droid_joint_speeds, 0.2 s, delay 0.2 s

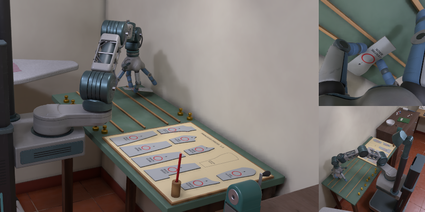R joints 17 -66 45 64 8 68 -43, 569 314 42, 7 0 -100, 10 100 0, 37, tips 0 -27 158, 112 0 148, 0 28 158, -112 0 148. Torso joints 501. Base. Camera -473 -1566 770, 50 79 -35, 86 -51 7

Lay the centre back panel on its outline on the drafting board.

[0.58, -0.34, -0.40, 0.66, -0.08, -0.24, -0.16, 0.86, 0.000, 0.000, 0.000, 0.000, 0.000, 0.000, 0.000, 0.000, 0.000, 0.000, 0.000, 0.000, 0.000, 0.000, 0.000, 0.00]
